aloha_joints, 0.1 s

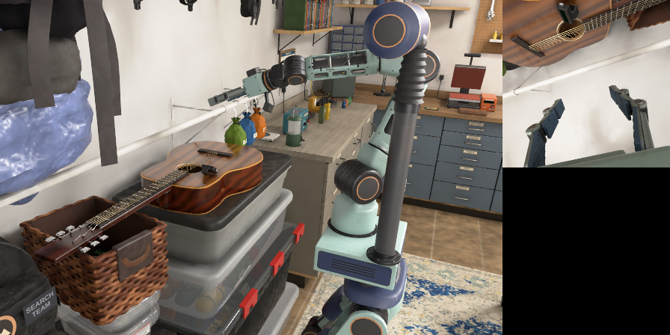R joints -42 -33 -33 128 -67 26 57, 510 -63 1332, 91 -8 -42, 10 100 1, 96. Torso joints 377. Camera -148 1193 1622, 37 -86 -35, -91 -41 3
[-0.740, -0.570, -0.580, 2.226, -1.175, 0.452, 0.999, 0.70, 0.377]

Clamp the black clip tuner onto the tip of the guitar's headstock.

[-0.880, -0.625, -0.645, 2.223, -1.275, 0.546, 1.063, 0.70, 0.377]
